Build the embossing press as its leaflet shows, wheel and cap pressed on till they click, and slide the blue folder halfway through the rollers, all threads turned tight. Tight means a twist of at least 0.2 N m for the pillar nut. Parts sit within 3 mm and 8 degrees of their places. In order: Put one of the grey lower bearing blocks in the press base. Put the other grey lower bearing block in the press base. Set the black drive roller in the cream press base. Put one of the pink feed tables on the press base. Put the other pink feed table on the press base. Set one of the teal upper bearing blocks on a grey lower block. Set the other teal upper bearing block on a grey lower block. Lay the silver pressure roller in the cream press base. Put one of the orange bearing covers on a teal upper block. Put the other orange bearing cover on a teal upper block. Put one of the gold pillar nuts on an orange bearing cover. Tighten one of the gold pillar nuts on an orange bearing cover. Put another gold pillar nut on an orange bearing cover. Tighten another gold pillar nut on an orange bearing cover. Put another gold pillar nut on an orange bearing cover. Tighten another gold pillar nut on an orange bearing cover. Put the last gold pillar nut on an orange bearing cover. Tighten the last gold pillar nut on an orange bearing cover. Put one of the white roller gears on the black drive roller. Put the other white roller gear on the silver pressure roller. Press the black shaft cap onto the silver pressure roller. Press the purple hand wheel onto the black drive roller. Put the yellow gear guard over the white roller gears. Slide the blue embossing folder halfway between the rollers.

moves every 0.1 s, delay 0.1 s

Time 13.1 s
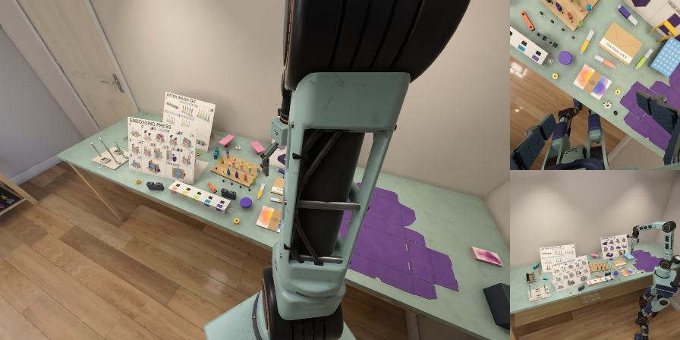C544 R526611371500600499588500547138e518503292 E472544

hold
E510503
E536510
E568519
E595526
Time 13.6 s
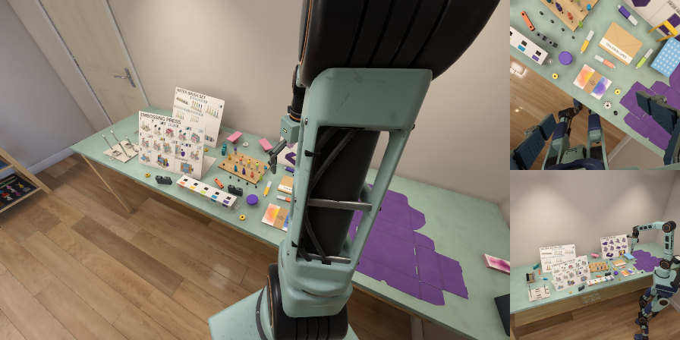C545 R537611368500600499592500539138e523503291 E477545

E605529
E595527
E566519
hold
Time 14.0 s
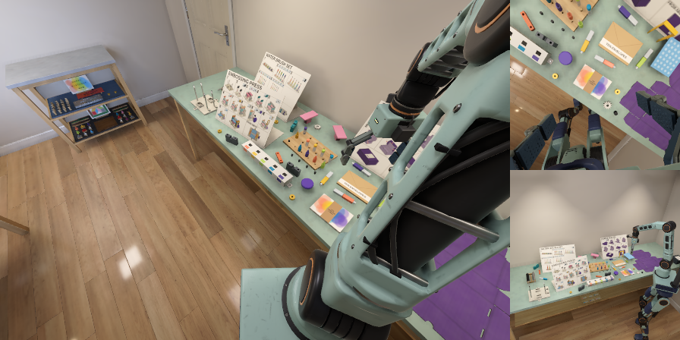C552 R594608340500600499600500495138e548500276 E503552

hold
hold
hold
hold
hold
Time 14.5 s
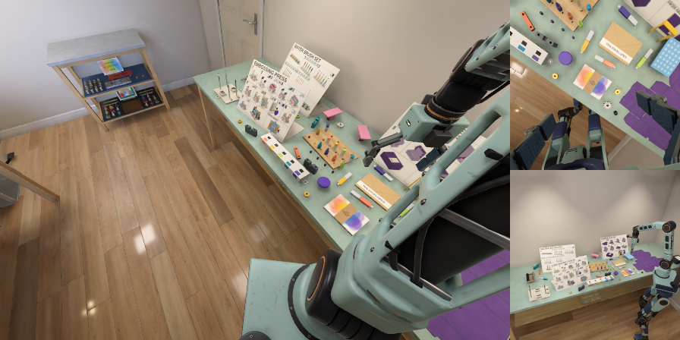C553 R600608335500600499599500490138e550500274 E506553

hold
B501501498
B503504493
B505509486
B507513479
B510516472
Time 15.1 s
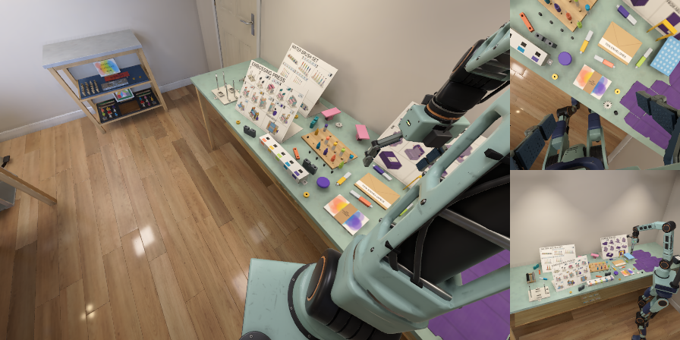C553 R600608336500600500599500490138e550500274 E506553

B512520466
B514523461
B516526457
B518529451
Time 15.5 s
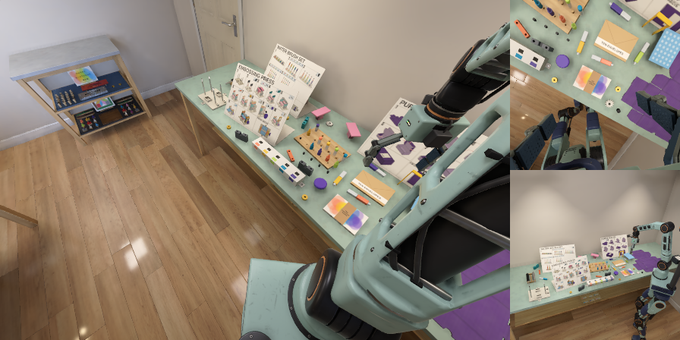C553 R600608336500600500599500490138e550500274 E506553

B520531447
B521532444
B522534442
B523535439
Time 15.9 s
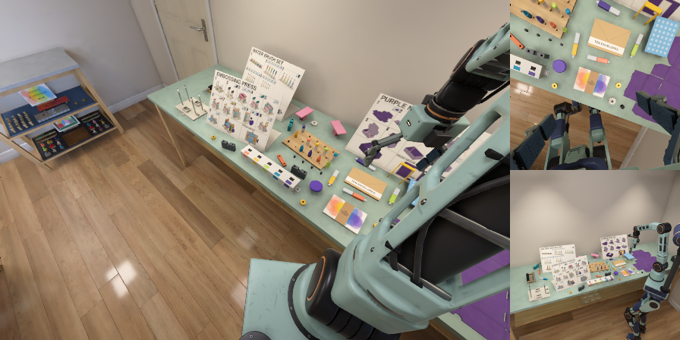C553 R600608336500600500599500490138e550500274 E506553

B524536438
B524537436
B524537437
B524536438
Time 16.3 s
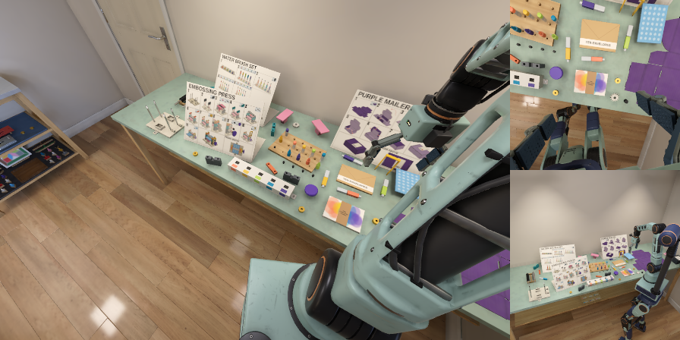C553 R600608335499600500599500490138e550500274 E506553

B523535439
B521533442
B520532445
B519530449
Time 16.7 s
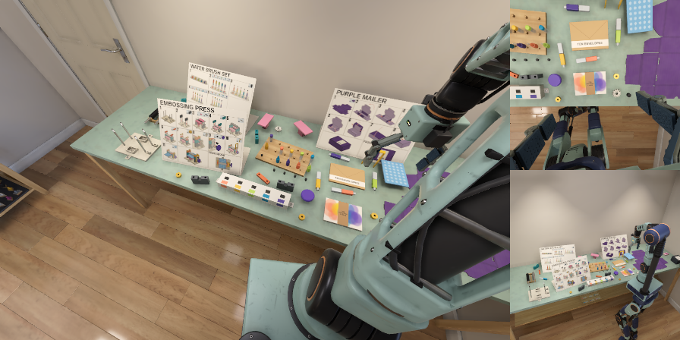C553 R600608335500600500599500490138e550500274 E506553

B518527453
B516524458
B513522464
B511519469
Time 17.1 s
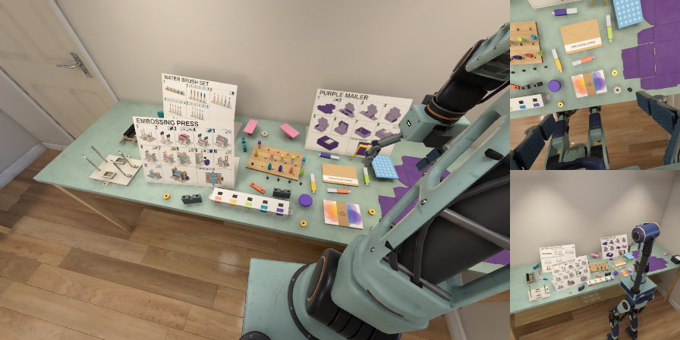C553 R600608335500600499599500490138e549500275 E506553

B509515474
B507511481
B504507488
hold
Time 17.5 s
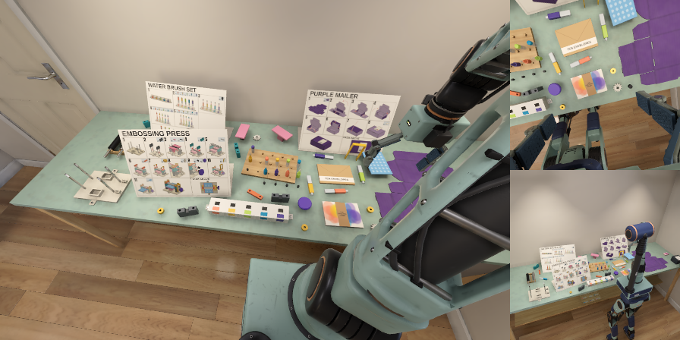C553 R600608335500600499599500490138e550500274 E506553

B500501499
B500503500
B501505500
B501507500
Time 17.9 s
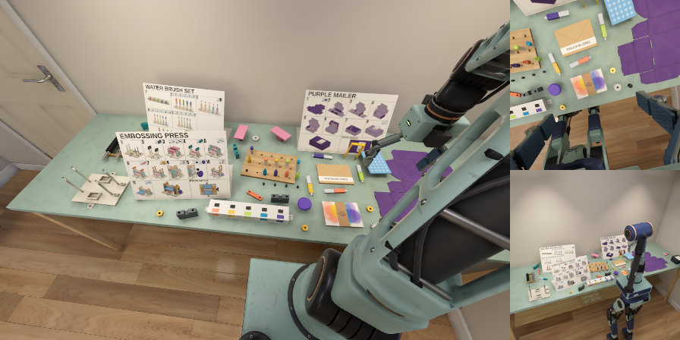C553 R600608336500600499599500490138e549500274 E506553

B501509500
B500512500
B500514500
B501515500
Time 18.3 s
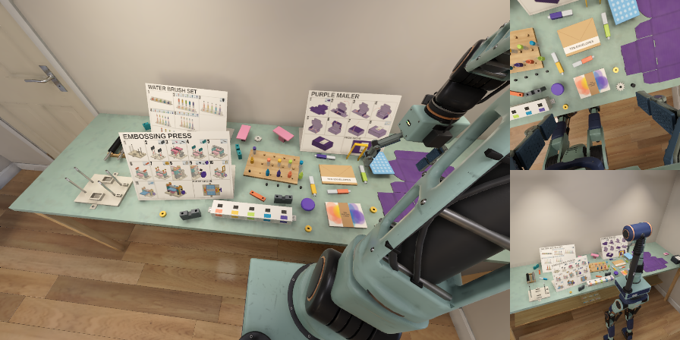C553 R600608335500600499599500490138e549500274 E506553

B501517500
B501519500
B501521500
B502523500
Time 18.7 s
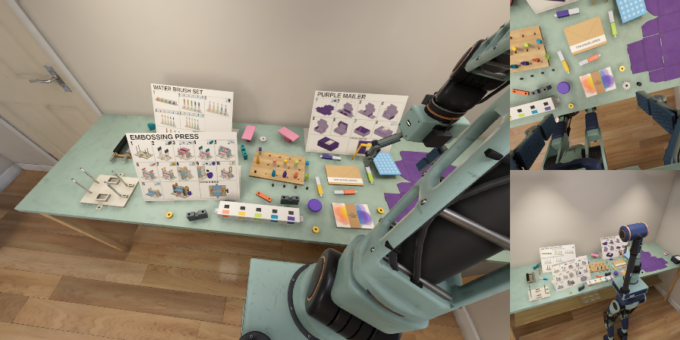C553 R600608336500600499599500490138e549500275 E506553

B502525501
B502526501
B501527500
B501529500
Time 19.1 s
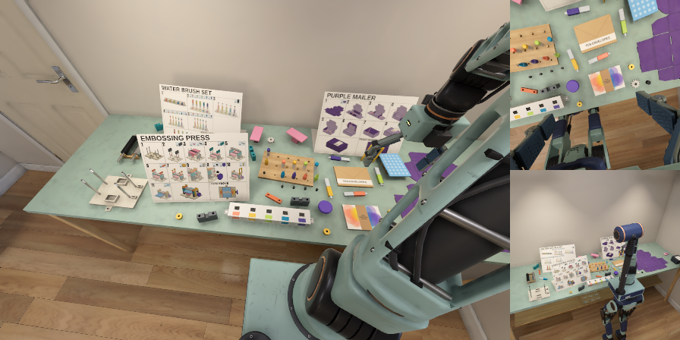C553 R600608335500600499599500490138e550500274 E506553

B502531500
B502533500
B502534500
B502535501
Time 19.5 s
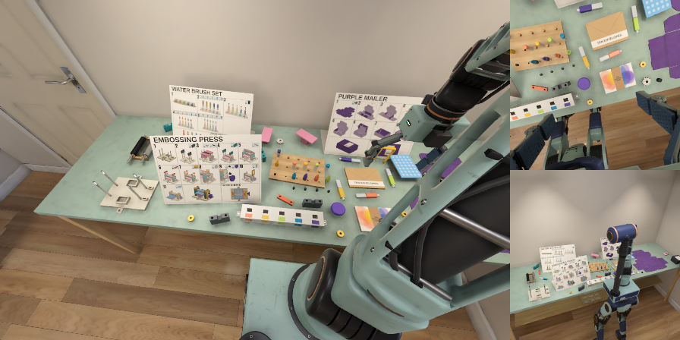C553 R600608335500600499599500490138e550500274 E506553

B502535501
B502537500
B502537500
B502538501
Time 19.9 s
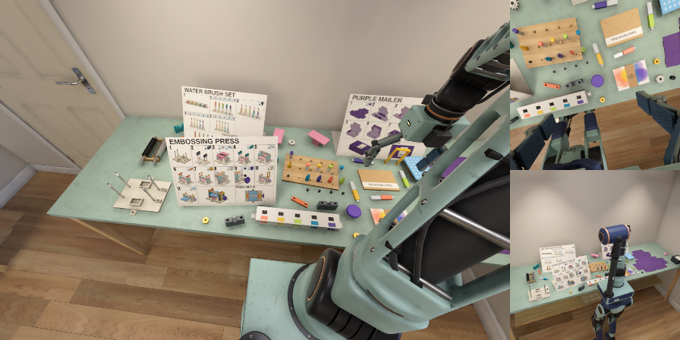C553 R600608335500600499599500490138e550500274 E506553

B502539501
B503539500
B503540500
B502540500
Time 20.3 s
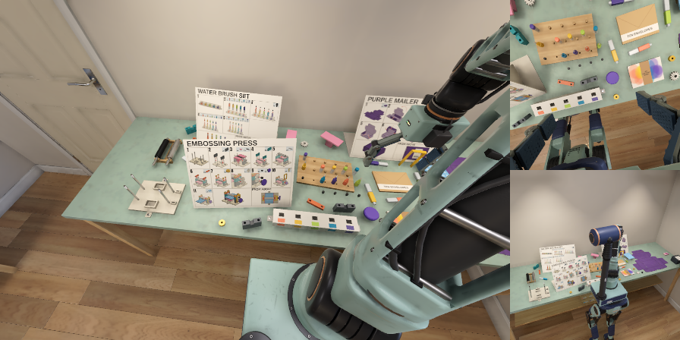C553 R600608336500600499599500490138e550500274 E506553

B502540501
B502540501
B502540500
B502540500
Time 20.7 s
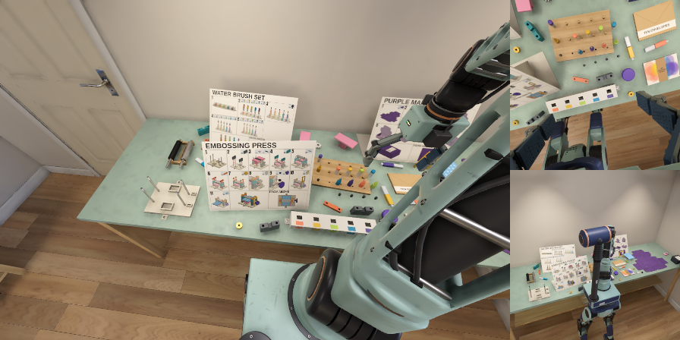C553 R600608335500600499599500490138e550500274 E506553

B503539501
B503539501
B502539500
B502537500
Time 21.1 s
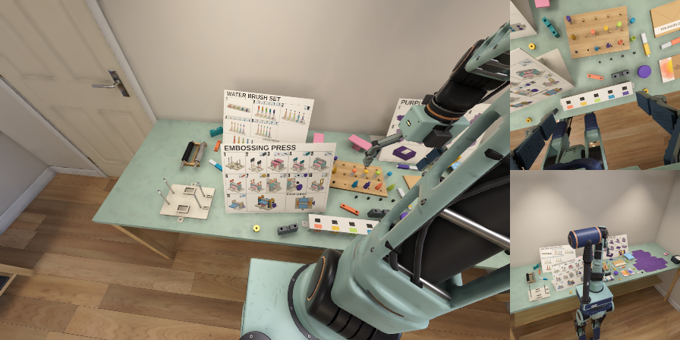C553 R600608335500600499599500490138e550500274 E506553

B502537500
B502536500
B502535501
B502534501
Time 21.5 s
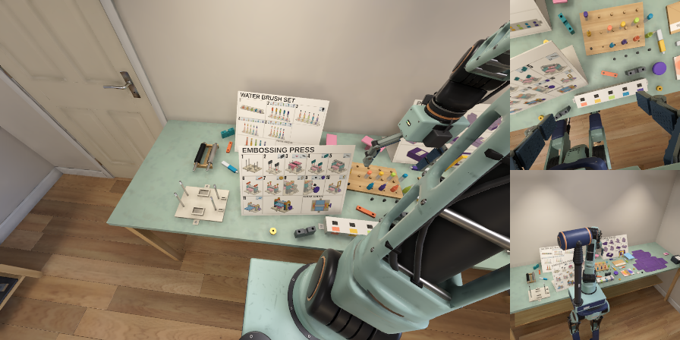C553 R600608335500600499599500490138e548500275 E506553

B502533500
B502532500
B502530500
B501529501
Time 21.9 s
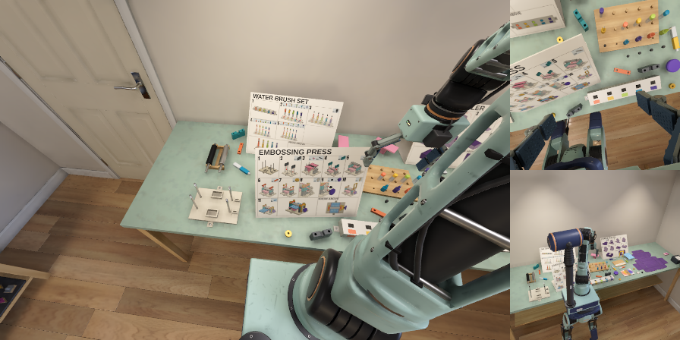C553 R600608335500600499599500490138e550500274 E506553

B501527501
B501526500
B502524500
B502522500
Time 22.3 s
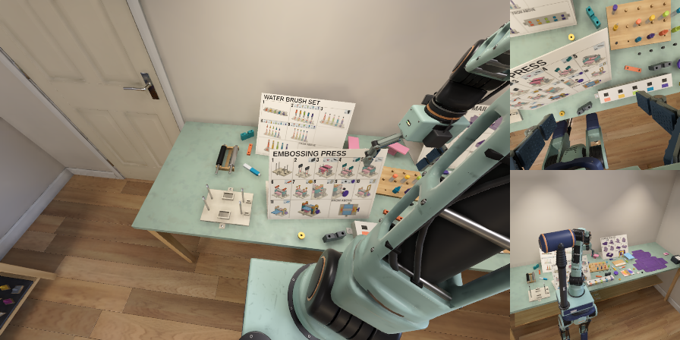C553 R600608336500600499599500490138e550500274 E506553

B501520500
B501519500
B501517500
B501514500
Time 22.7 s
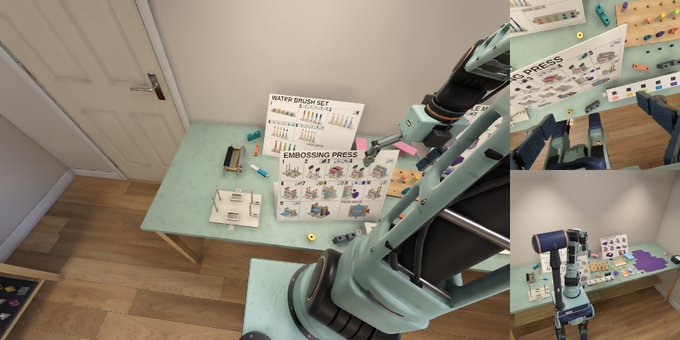C553 R600608336500600499599500490138e550500274 E506553

B501512500
B500510501
B500508501
B500506500
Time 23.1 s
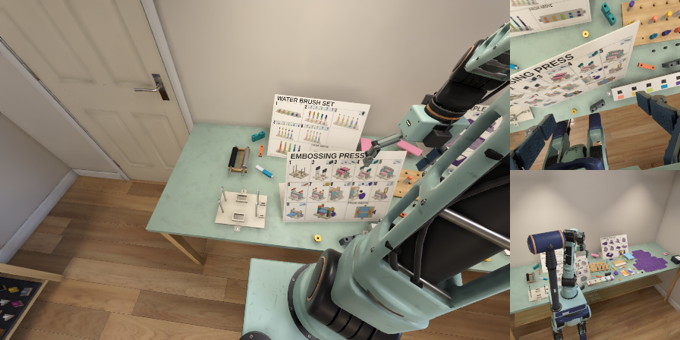C553 R600608335500600499599500490138e550500274 E506553

B501504499
hold
hold
hold
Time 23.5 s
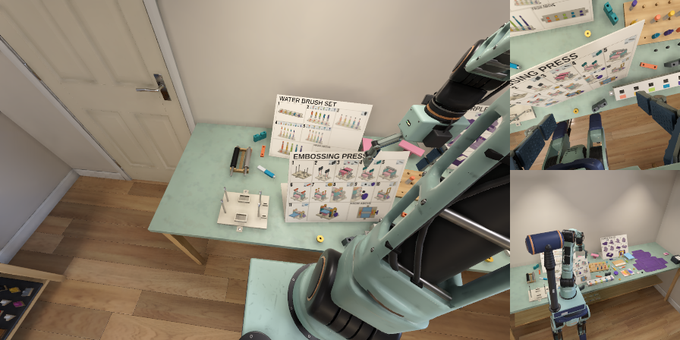C553 R600608335500600499599500490138e550500274 E506553

hold
hold
R509505498500500500460
R521512496500500500460
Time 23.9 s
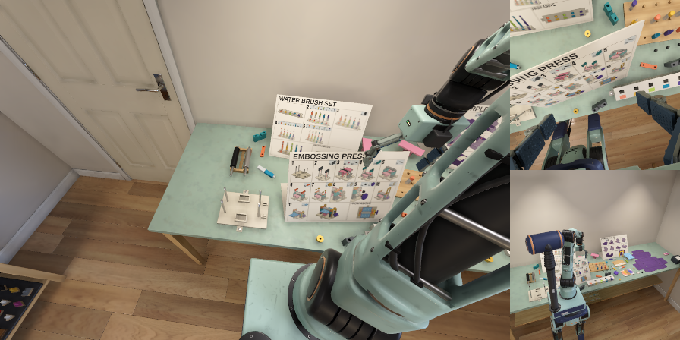C553 R600608335500600499599500490138e550500274 E506553

R535521494500500500460
R546528492500499500463
R553532490
R556534489
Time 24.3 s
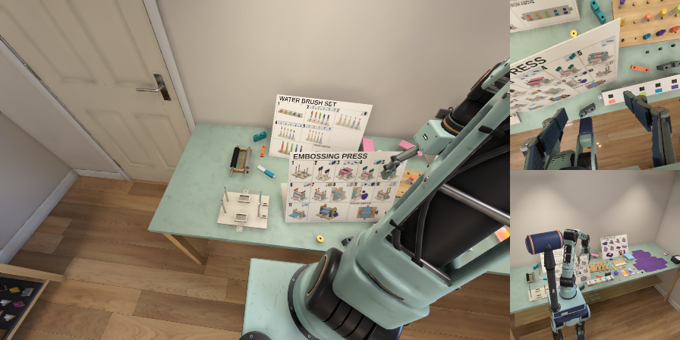C553 R617618333499600499600501491098e558504282 E506553

R557534490
R558534490500499498500
R557535490
R556535490
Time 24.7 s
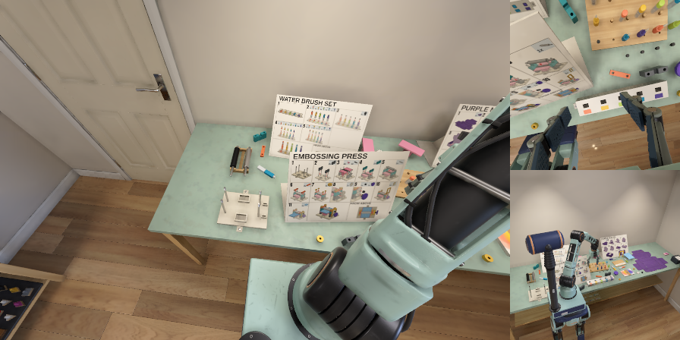C553 R642633328499600499600501492094e576514292 E506553

R556534490501499499500
R557534490
R557534490
R556534491501499498500
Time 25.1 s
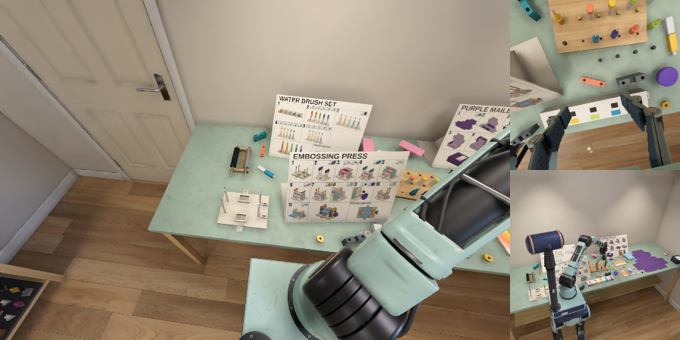C553 R666649324498600499600502492094e595531295 E506553

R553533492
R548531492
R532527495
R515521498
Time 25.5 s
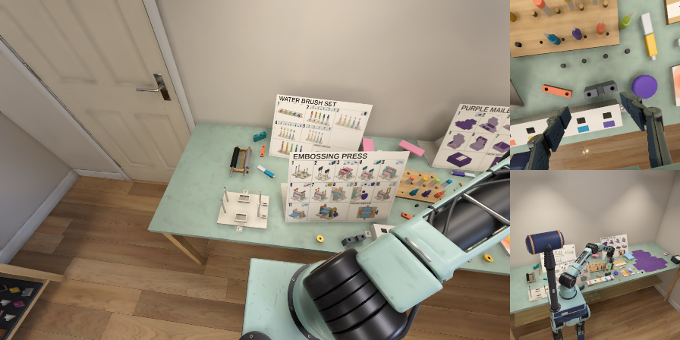C553 R688663320499600500600501493094e612554294 E506553

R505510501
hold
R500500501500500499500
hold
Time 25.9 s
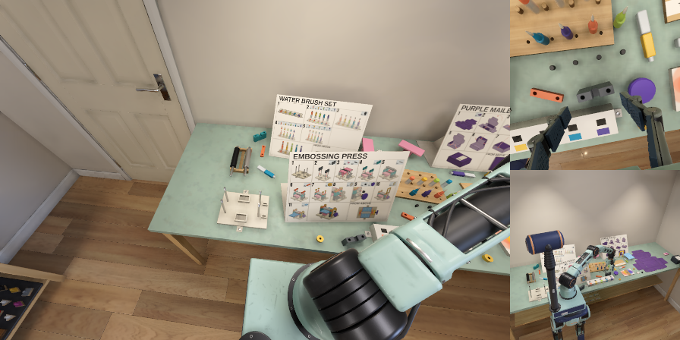C553 R690667320500600500600500493094e615560293 E506553

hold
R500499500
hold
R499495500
